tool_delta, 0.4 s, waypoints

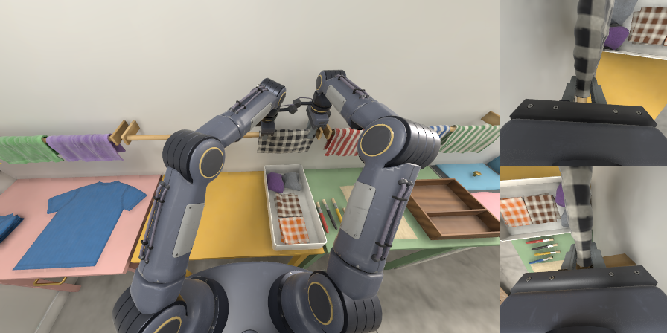R 252 442 576, 0 99 14, -4 -14 99, 24. L 60 441 567, -1 94 34, 4 34 -94, 24. Base. Head -3 49. Camera 803, 0 75 66, 100 0 0

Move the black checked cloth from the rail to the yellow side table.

R500500492499501500497 L500500492500500500497 B500500500 E499500
